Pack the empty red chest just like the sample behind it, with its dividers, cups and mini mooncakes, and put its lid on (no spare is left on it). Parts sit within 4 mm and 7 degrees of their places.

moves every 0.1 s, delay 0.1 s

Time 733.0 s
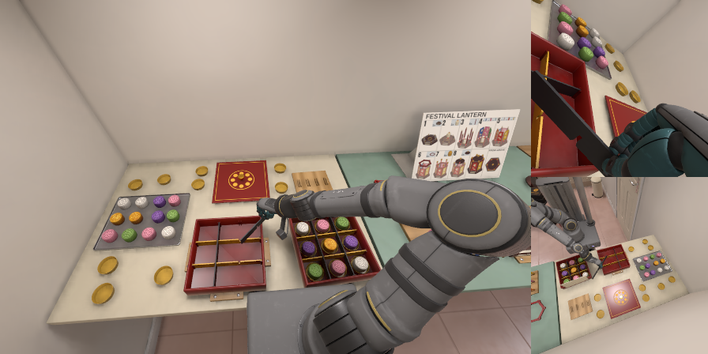C547 R498651346492599511421487560000t513535604i518545605m503545605e567556287 E495548

R477503479500476500500
R477503479500476500500e491502513
R477504479500476500500
R477505480500476500500
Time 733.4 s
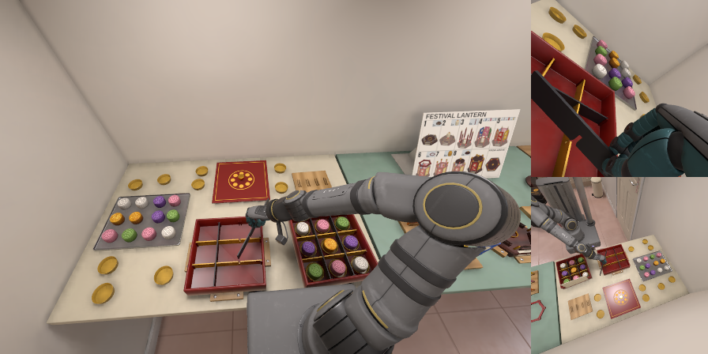C547 R488652338490599508406487533000t513535604i518545605m503545605e562556292 E495548

R477507479500476500500e485503517
R478509480500477500500e483504518
R480511483500480500500e483505519
R484513486500484500500e486507519
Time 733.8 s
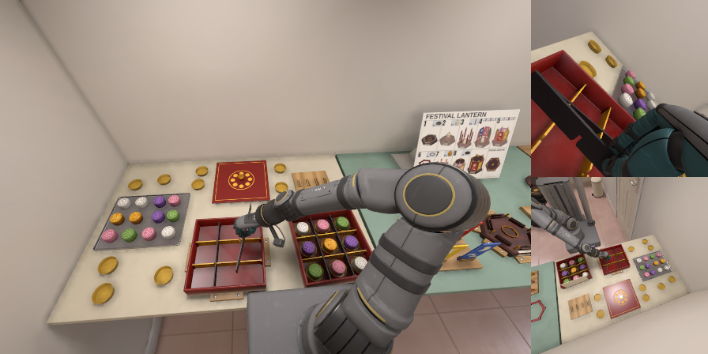C547 R481654332488599505401488509000t513535604i518545605m503545605e558556296 E495548

R490510492500490500500e490505513
hold
R499501499
hold
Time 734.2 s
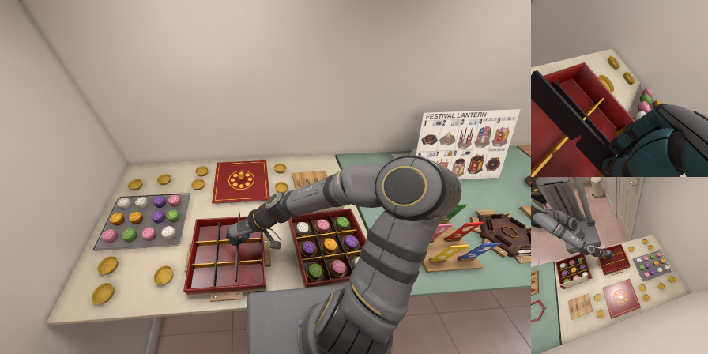C547 R477657328488599503401488494000t513535604i518545605m503545605e555558301 E495548

hold
R501502501499499501500
R502505501499497502500
R502508501
R501509500
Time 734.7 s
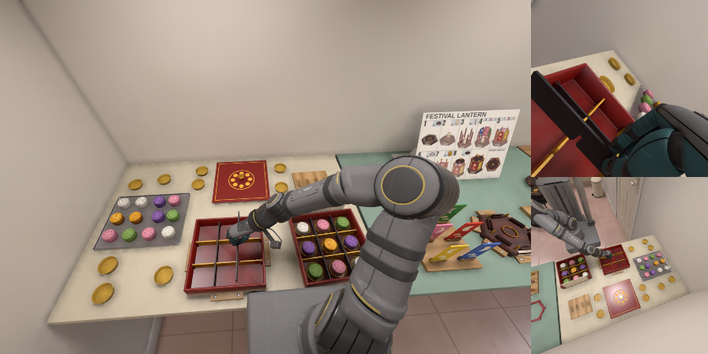C547 R477658328486599503401486492000t513535604i518545605m503545605e556560303 E495548

R501508499e499504506
R501506498e497501503
R501503498
R501501497
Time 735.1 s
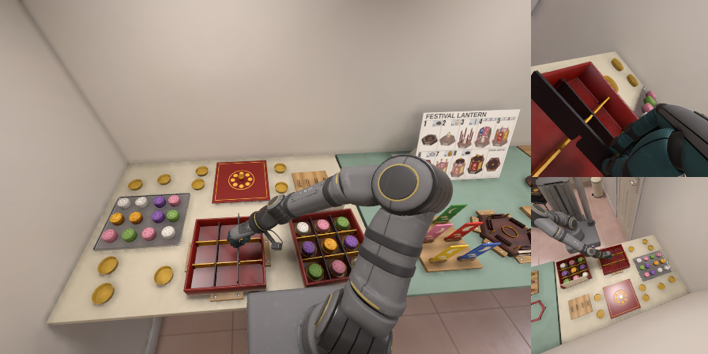C547 R477661327486599502401486491000t513535604i518545605m503545605e555561304 E495548

R500501499499500500500
R500502500498500500500
R500504501497500500500
R501504501497500500500
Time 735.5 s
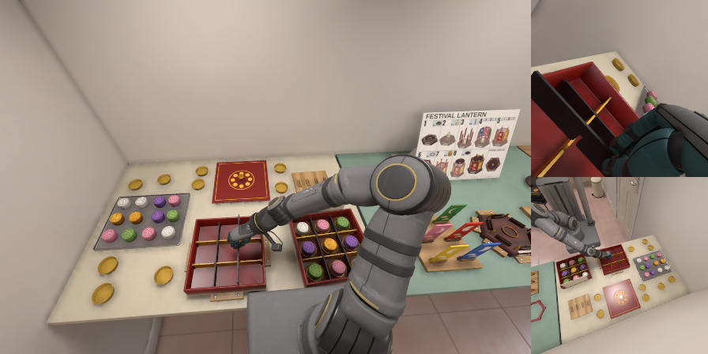C547 R477662327486599501401486492000t513535604i518545605m503545605e555561305 E495548

hold
hold
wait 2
R501501501500500499500
R501502501501500499500
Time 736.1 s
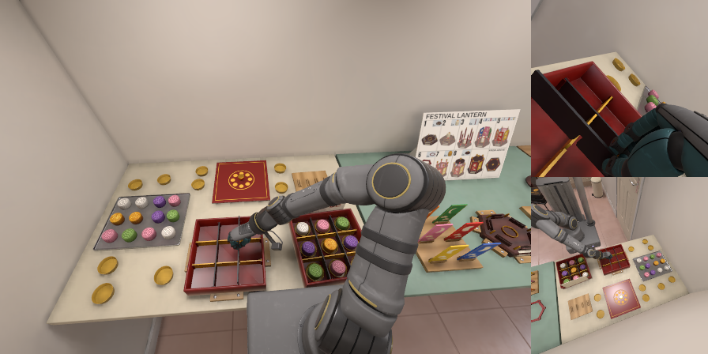C547 R477663327486599499401486492000t513535604i518545605m503545605e554562306 E495548

R500504501
R500505500501500499500
R500506500
R500506500
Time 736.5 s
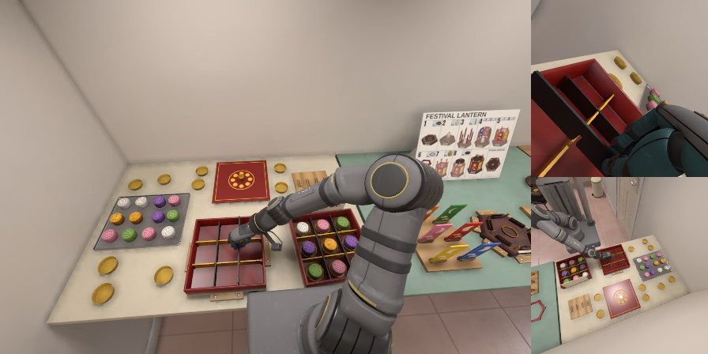C547 R477664327487599500401487492000t513535604i518545605m503545605e554562307 E495548

R501506500
R501506500
R501507500
R500507500
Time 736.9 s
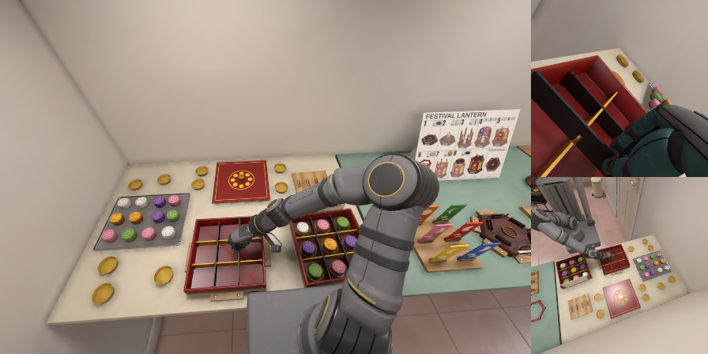C547 R477666327487599500401487492000t513535604i518545605m503545605e554564308 E495548

R500507501
R500506501
R501506500
R501506500
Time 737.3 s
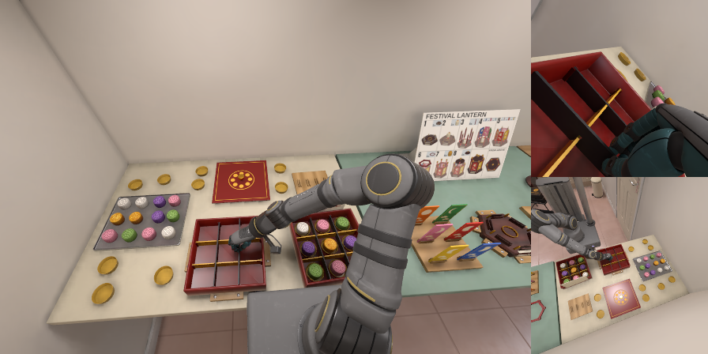C547 R477669327487599500401487492000t513535604i518545605m503545605e555566310 E495548

R501507500
R500507501
R500507501
R500506500
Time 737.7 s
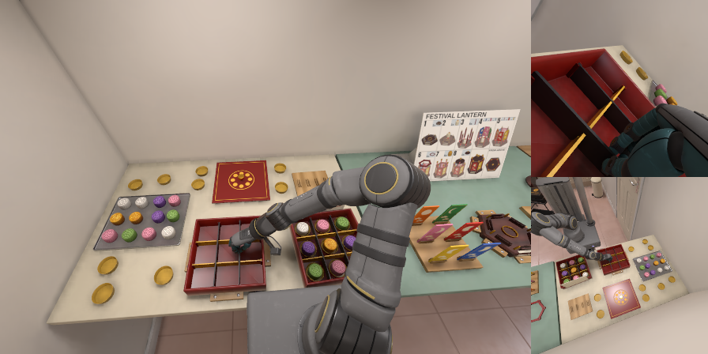C547 R477671327487599500401487492000t513535604i518545605m503545605e555568312 E495548

hold
hold
R501501500
hold
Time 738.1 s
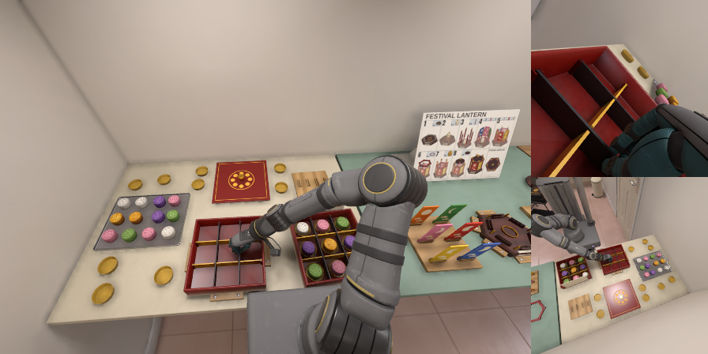C547 R477673327487599500401487492000t513535604i518545605m503545605e555570313 E495548

hold
Rt502514494i499491496m500495498
R501500500t500499500i500499500m500499500
Ri500501500m500501500
Rt500499500i500501500m500502500
Rt500499500i500502500m500502500
Rt500498500i500502500m500503500
Rt500493500i500506500m500505500
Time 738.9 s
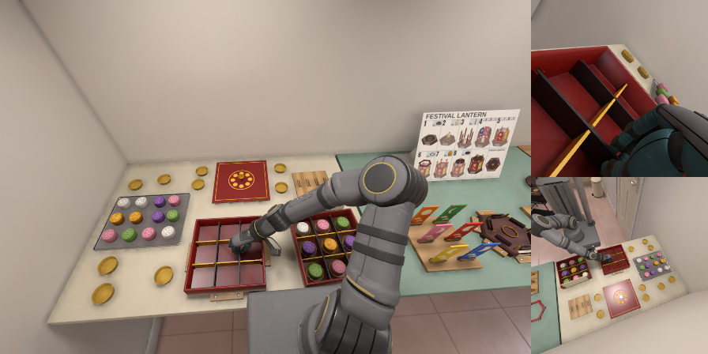C547 R477673327487599500401487492003t513533604i518548605m503548605e556570313 E495548

R500497500
R500486500i500503500
R500471500e495476480
R500455501
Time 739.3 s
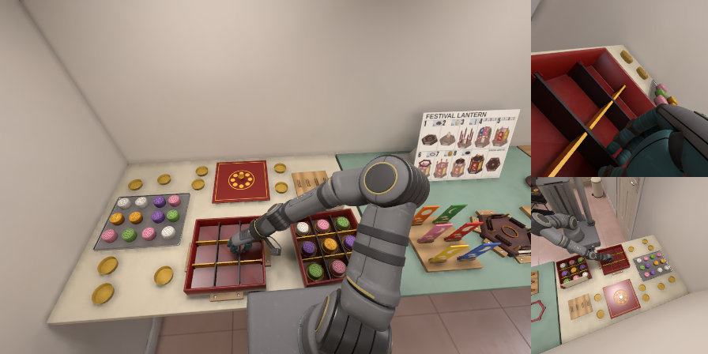C547 R477670327487599500401487492013t513527604i518552605m503552605e555568312 E495548

R501444501
R501438500
R500438500e477462442
R500445499
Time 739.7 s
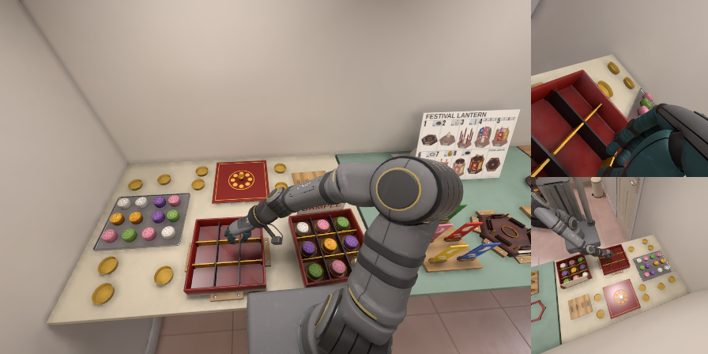C547 R477649328487599500401488492014t513526604i518552605m503552605e548551292 E495548

R500456499
R500473500
R500487500
hold
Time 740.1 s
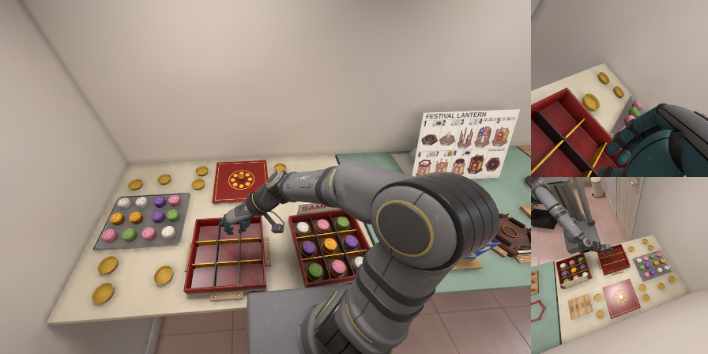C547 R477637327488599500401488492014t513526604i518552605m503552605e542546281 E495548

hold
R501499501
hold
R500499503500500501500
R498497509501503502500
R494491523503508505500
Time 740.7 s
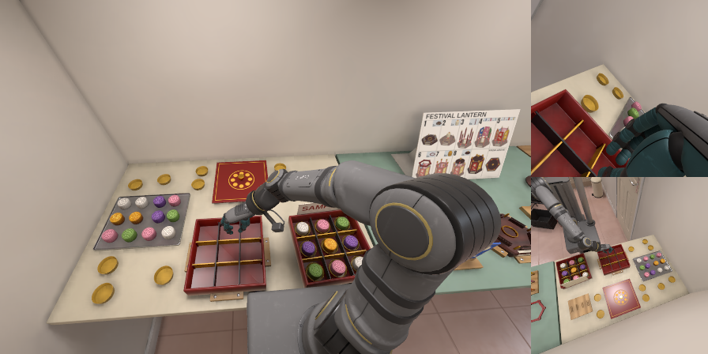C547 R477637328487599500401487492014t513526604i518552605m503552605e542546281 E495548

R491484541506515509500e503502507
R491478560508523512500e503503511
R496474578510531514500e503505514
R506473593510538514500e503507519
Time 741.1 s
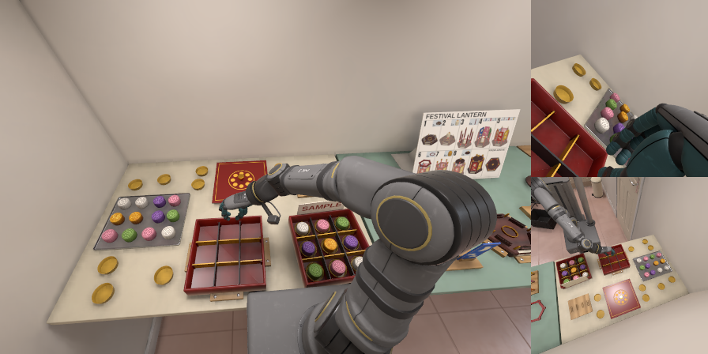C547 R474633339479598508402479505014t513526604i518552605m503552605e543547283 E495548

R521475604508544513500e502509522
R537481608506549510500e499510525
R553490605502552506500e496512526
R565501594497553503500e493513527
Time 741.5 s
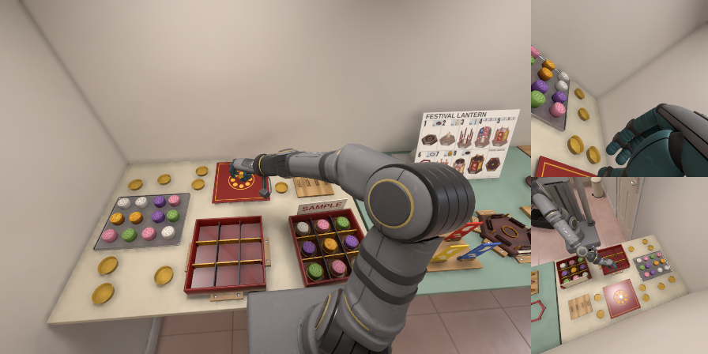C547 R481624378475592531424462552014t513526604i518552605m503552605e543550293 E495548

R572511579492551500500
R572518561487548498500
R566521545484543498500e480514523
R556521530483538498500e475513520
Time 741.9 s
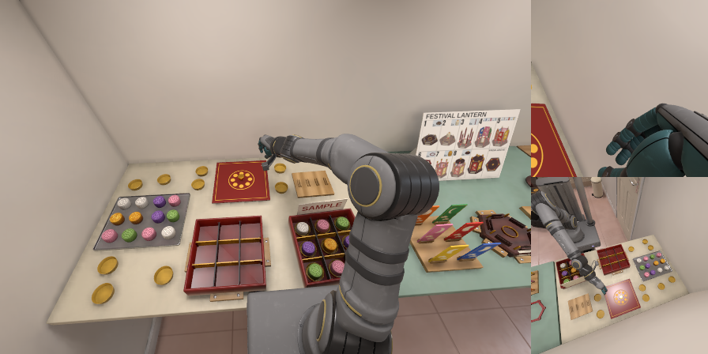C547 R505628403494595530466470589014t513526604i518552605m503552605e541556302 E495548

R541519517483531499500e472512517
R528516508483525500500e475512514
R516512503485519501500e478511511
R507507501488513502500e481509509
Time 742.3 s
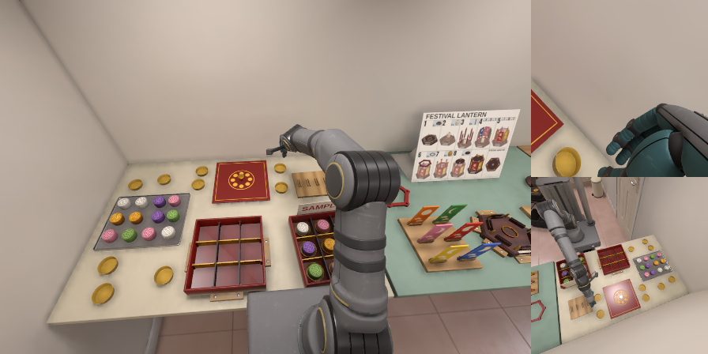C547 R518634409501599513497487599014t513526604i518552605m503552605e534559306 E495548

R502504500491509502500e485507506
R500502499
R500501499497503500500
hold
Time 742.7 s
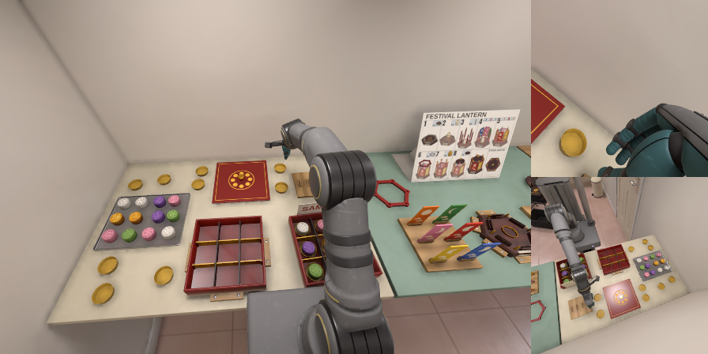C547 R520637408500600501511499599014t513526604i518552605m503552605e529562309 E495548

hold
hold
R499496512500497500500t500498500i500502500m500502500
R498495525500494501500t500492500i500508500m501508500
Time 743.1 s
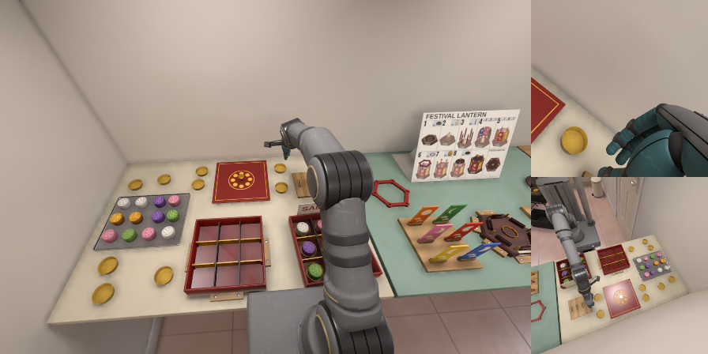C547 R519637408500600500511500599014t513526604i518552605m503552605e529562310 E495548

R496504538500491501500t500487500i500513500m501513500
R496519545501490501500t500484500i500517500m500516500
R496535543501491500500t500482500i500518500m500516500
R497547537501492500500t500484500i500516500m500516500
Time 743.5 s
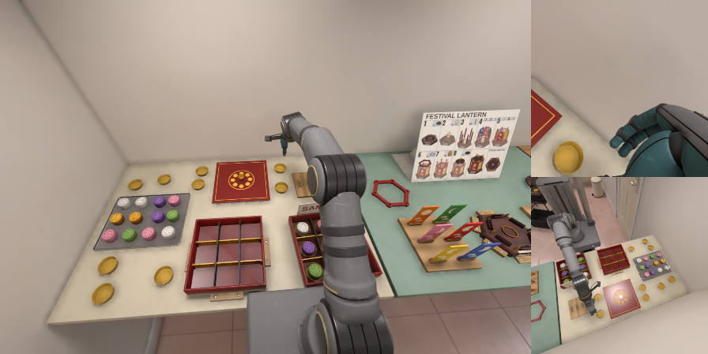C547 R518639421500600499501501600043t513512604i518567606m504567605e531576321 E495548

R498555526501494500500t500489500
R499558517501496501500
R500552510
R500542505
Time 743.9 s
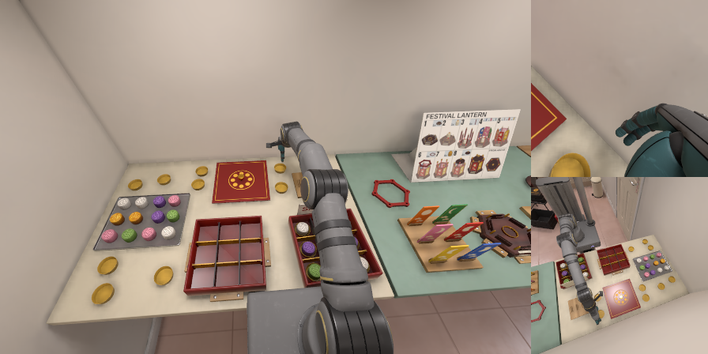C547 R517655429500600499495501600068t513499604i518580606m504580605e531592327 E495548

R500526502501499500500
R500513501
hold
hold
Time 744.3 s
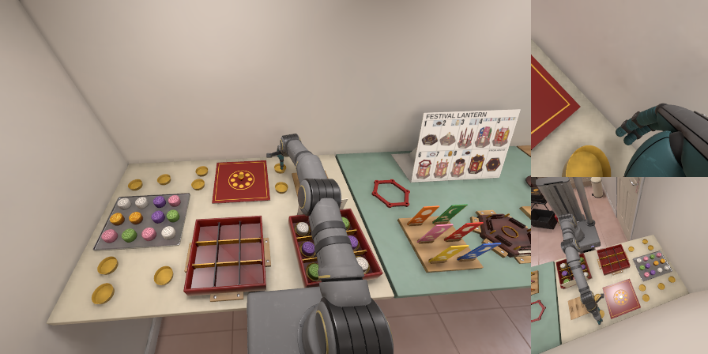C547 R517666430500600500494500600069t513498604i518580606m504580605e531600329 E495548

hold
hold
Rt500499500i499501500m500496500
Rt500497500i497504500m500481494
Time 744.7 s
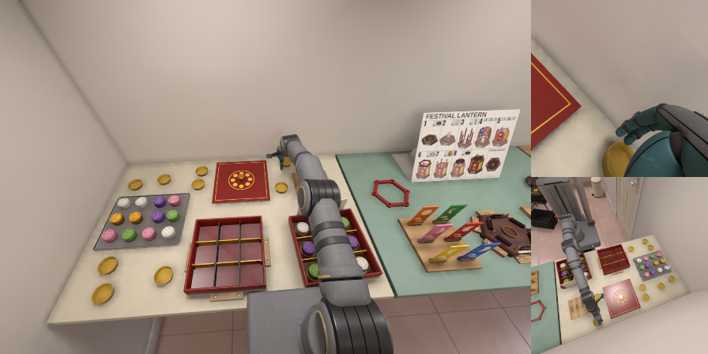C547 R517667431500600500494500600070t513498604i518580606m504580605e531601329 E495548

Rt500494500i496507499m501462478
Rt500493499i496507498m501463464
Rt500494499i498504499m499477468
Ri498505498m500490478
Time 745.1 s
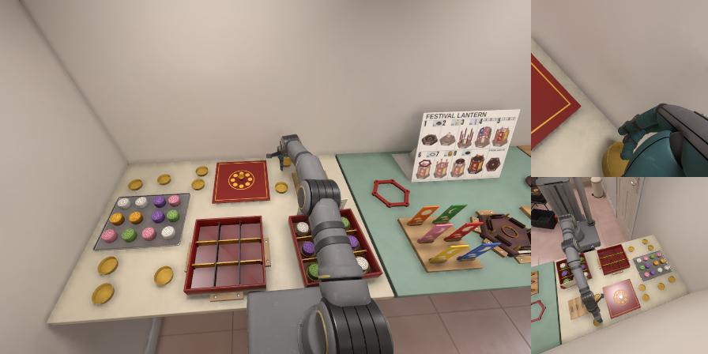C547 R517667431500600500494500600060t513493604i516584606m505546586e531601329 E495548

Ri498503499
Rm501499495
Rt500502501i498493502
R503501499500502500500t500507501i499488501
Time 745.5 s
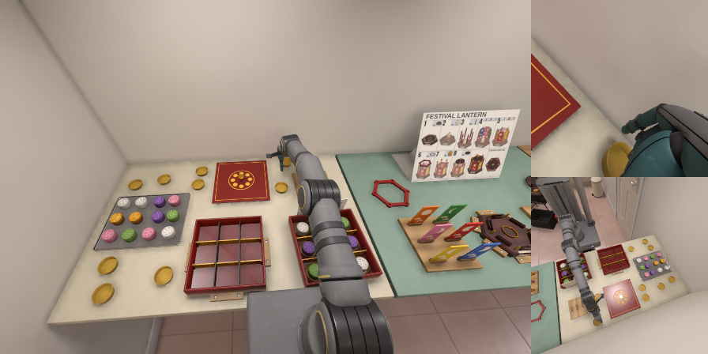C547 R517667431500600500494500600061t512489603i513589604m505536563e531601329 E495548

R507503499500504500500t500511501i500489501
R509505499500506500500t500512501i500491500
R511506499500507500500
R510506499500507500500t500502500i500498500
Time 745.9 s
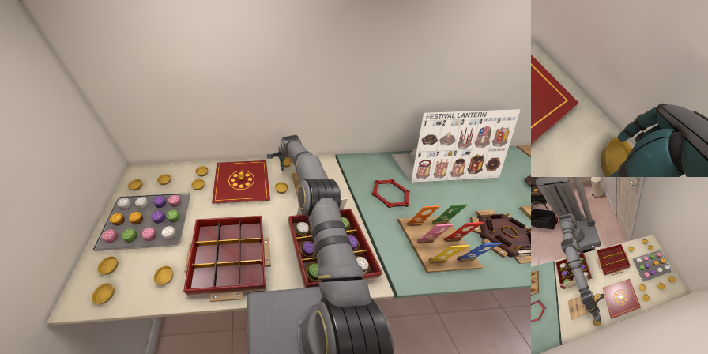C547 R519667430500600500497500600045t512499605i512576605m506536562e531600329 E495548

R510506499500507500500t500504500i501489500m500500498
R509509499499507500500t500497499i500499500m500501500
R508513499499506500500t500499499
R505516499t500499499m500500501
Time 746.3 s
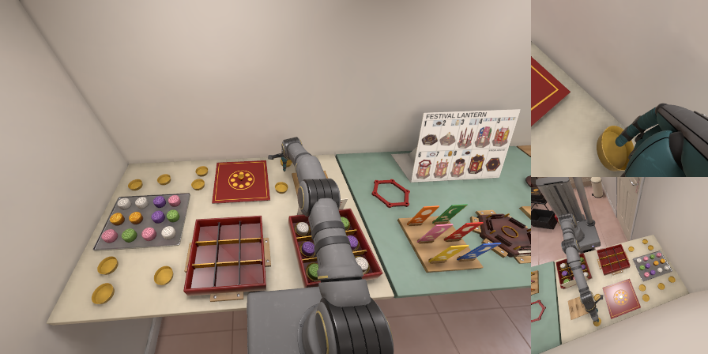C547 R522670430499600500507500600038t513503605i513570606m506537562e531602329 E495548

R503515499t500502500
R501512499t500503500i500496500
Rt501513500i501485499m500500498
Rt500501500i500501500m499500500
